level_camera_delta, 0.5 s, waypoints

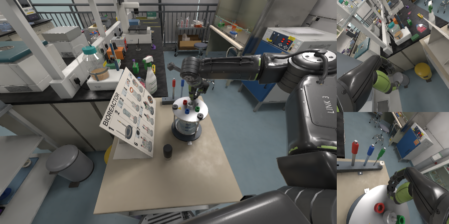R 132 395 490, 1 100 1, 63 -1 78, 18, tips 15 31 124, 26 64 125, 5 64 126, -10 43 56, -22 42 51. L -475 158 206, -1 100 0, 25 0 -97, 32, tips 15 -23 124, 21 -71 125, 4 -70 125, -12 -71 121, -27 -72 109. Base. Head -15 46. Camera 582, 0 72 69, 100 0 0

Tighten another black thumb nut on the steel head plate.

R501499499500500500519t500489500i499510500m500509499r500498506l501497504 L500500499500500500501t501500500l500500500 B500500500 E501500
